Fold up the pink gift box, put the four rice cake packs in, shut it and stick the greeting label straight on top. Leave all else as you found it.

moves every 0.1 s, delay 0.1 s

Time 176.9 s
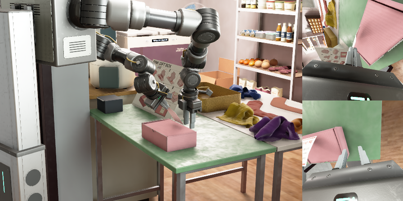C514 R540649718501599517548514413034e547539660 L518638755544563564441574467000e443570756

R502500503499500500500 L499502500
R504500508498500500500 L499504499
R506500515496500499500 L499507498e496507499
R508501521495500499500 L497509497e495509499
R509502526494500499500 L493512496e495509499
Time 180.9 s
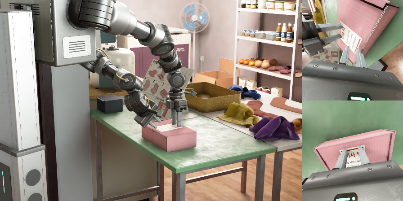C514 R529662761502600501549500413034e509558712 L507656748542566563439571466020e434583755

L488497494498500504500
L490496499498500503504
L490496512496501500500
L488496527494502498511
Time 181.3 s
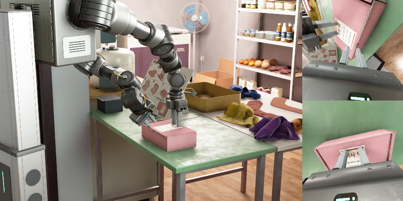C514 R529662761502600502549500413034e509558712 L501655746539570560435567464022e429588759

L483495545492503496500
L479494556490504495509e466485571
L476494564489504494500e461472578
L475495566488505494507e459459577
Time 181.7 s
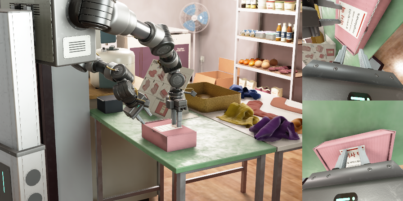C514 R529662761502600501549500413034e509558712 L493652765546574549438566458040e416582787

L476495562489505494500e459456566
Re497505500 L478495557490504495503e458461552
L484496544492503496500
L489497530494502497500
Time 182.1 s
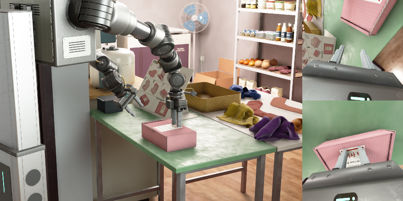C514 R529662761502600501549500413034e509558712 L483650789554576535440564452050e399566809

L495499514
hold
hold
hold
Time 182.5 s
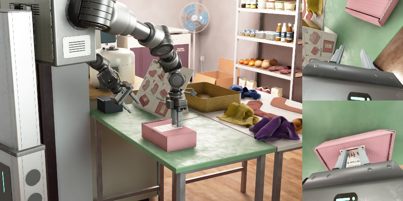C514 R529662761502600501549500413033e509558712 L481649795556577531441564451050e396564811

hold
R500498500
R499493499
R493491495
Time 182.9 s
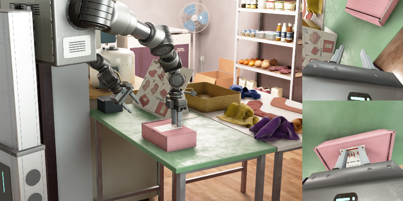C514 R529662762502600501549500413034e509558712 L481650795556577531441564451050e396565811

R487492491
R482498489
R483503491
R489508495
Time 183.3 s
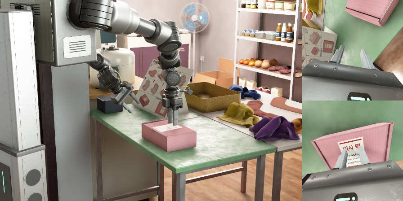C514 R523660758503600501549500413034e517554707 L481649795556577531441564451050e396565811

R496510498
R500509500
R500505500
R500501499
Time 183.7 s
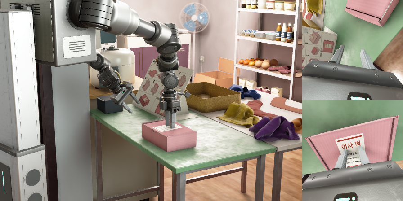C514 R522662757503600502549500413034e516556707 L481649795556577531441564451050e396564811

R499498499
R495493497500500500497
R489490494
R480494488
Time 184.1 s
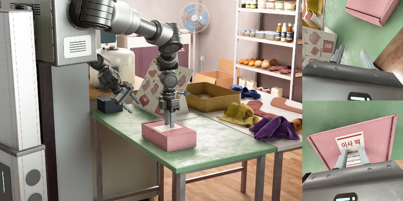C514 R520660756503600502549500413032e519554705 L481650795556577531441564451050e396565811

R475499486
R481505489
R490509495
R496510498
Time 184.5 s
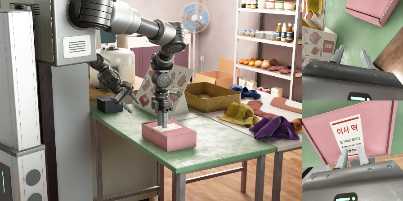C514 R512661752503600502549500413031e521555703 L481650795556577531441564451050e396565811

R499508499
hold
R500504500
hold
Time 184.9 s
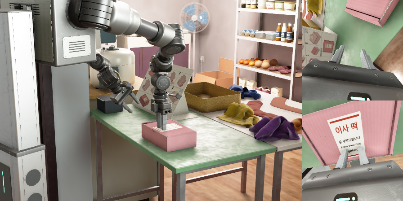C514 R512663752503600502549500413031e520556703 L481649795556577531441564451050e396564811

hold
R500498499 L499500503500500500503
R500490499 L497498506500500500510
R500481500 L494496511
R501476499500500500509 L492494514500500500514
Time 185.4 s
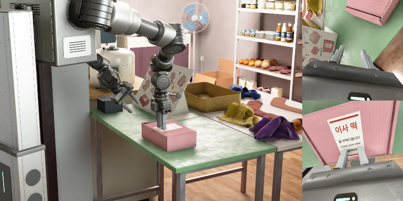C514 R512660752503600502549500413031e522553702 L480649796556577531441564451060e394563812

R507476491501500500500 L490493517
R514479480502500501525 L490493517500500500507
R526480467504500502500 L491494517
R535480456506500502519 L492494515500500500503
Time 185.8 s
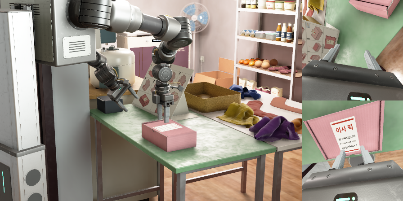C514 R515652748502600503549502413053e528548697 L477647802556577531441564451076e390561815

R539481450507500502500e539481436 L494495511
R537484451507500502510 L495497507
R528488462505500501500
R520492474503500501500 L499500502
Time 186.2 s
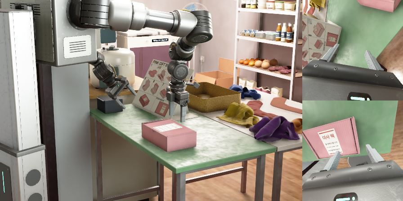C514 R530644729500599513549511413080e544541671 L474645807556577531441564451079e386558817

R510496488
R504499496
R500500500500500500500
hold
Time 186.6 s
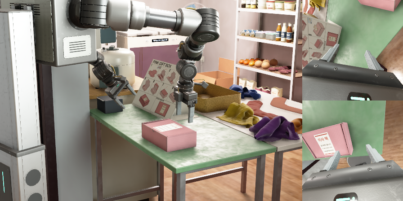C514 R535642722499599515549514414080e547539661 L474645808556577531441564451079e386558817

hold
hold
hold
L499500499
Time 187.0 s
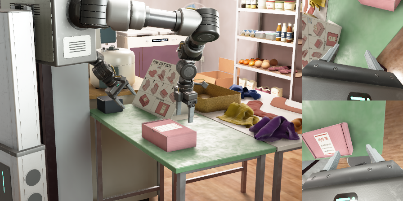C514 R535642722499599516549514414080e547539661 L474645808556577531441564451079e386558817

hold
hold
hold
hold
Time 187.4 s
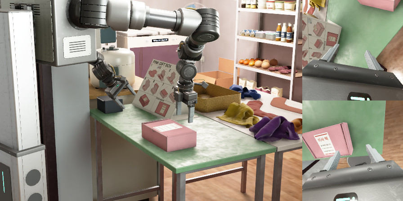C514 R535642722499599515549514414080e547539661 L474645808556577531441564451079e386558817

hold
hold
hold
hold
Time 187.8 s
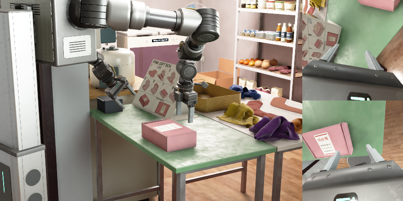C514 R535642722499599515549514414080e547539661 L474645808556577531441564451079e386558817

hold
hold
hold
hold
